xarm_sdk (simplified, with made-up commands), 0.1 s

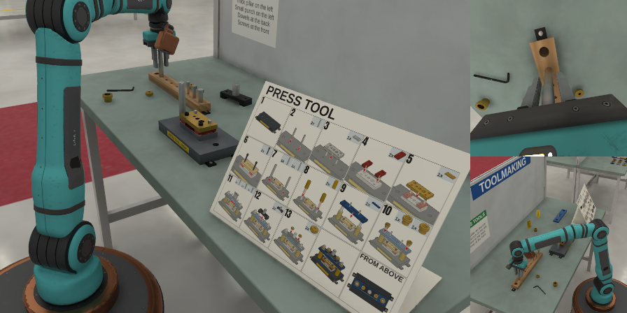R 718 210 949, 0 0 -100, 92 -39 0, 32. Base. Camera -460 -871 1418, 74 47 -48, 54 -84 3
arm.set_servo_cartesian([718.1, 209.9, 948.7, -179.9, 0.2, 67.3])
arm.set_gripper_position(245)
base.move(0.0, 0.0, 0.0)

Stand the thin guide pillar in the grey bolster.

arm.set_servo_cartesian([717.6, 210.2, 948.3, -180.3, 0.3, 67.3])
arm.set_gripper_position(59)
base.move(-0.2, -0.1, 0.0)
